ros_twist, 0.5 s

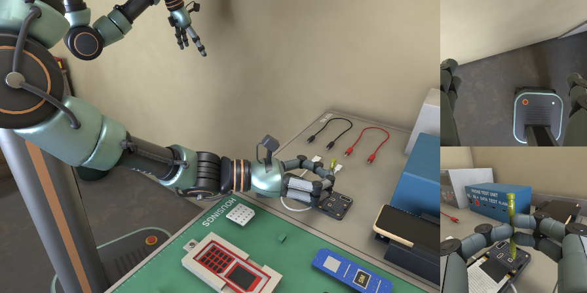R 327 -483 80, 83 -55 -1, -55 -83 2, 0, tips 0 -10 130, 12 6 131, -12 7 131. L 439 242 161, 37 0 -93, 0 -100 0, 126, tips 0 75 145, 12 -74 147, -12 -74 147. Base. Camera -73 -733 398, 47 72 -51, 84 -54 0

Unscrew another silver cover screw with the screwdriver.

right_twist: {linear: {x: 0.001, y: 0.003, z: 0.000}, angular: {x: 0.01, y: 0.00, z: 0.81}}
right_gripper: {position: 0.000}
right_thumb: {thumb_x: 0.000, thumb_y: 0.000, thumb_z: 0.000}
right_index: {index_x: 0.000, index_y: 0.000, index_z: 0.000}
right_middle: {middle_x: 0.000, middle_y: 0.000, middle_z: 0.000}
left_twist: {linear: {x: 0.000, y: -0.001, z: 0.000}, angular: {x: 0.00, y: 0.00, z: 0.00}}
left_gripper: {position: 0.126}
left_thumb: {thumb_x: 0.000, thumb_y: 0.000, thumb_z: 0.000}
left_index: {index_x: 0.000, index_y: 0.000, index_z: 0.000}
left_middle: {middle_x: 0.000, middle_y: 0.000, middle_z: 0.000}
cmd_vel: {linear: {x: 0.000, y: 0.000}, angular: {z: 0.000}}
